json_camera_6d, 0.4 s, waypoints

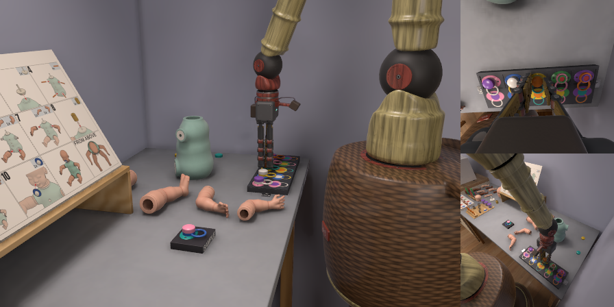R 110 17 1283, 2 96 28, 28 -28 92, 26. Base. Camera 437, -1 -96 -29
{"arm": {"position": [0.110, 0.017, 1.283], "rotation": [-0.961, -0.064, 0.268, 0.275, -0.277, 0.921], "gripper": 0.026}, "base": [0.000, 0.000, 0.000]}

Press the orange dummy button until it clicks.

{"arm": {"position": [0.109, 0.019, 1.283], "rotation": [-0.961, -0.065, 0.268, 0.275, -0.277, 0.920], "gripper": 0.040}, "base": [0.000, 0.000, 0.000]}
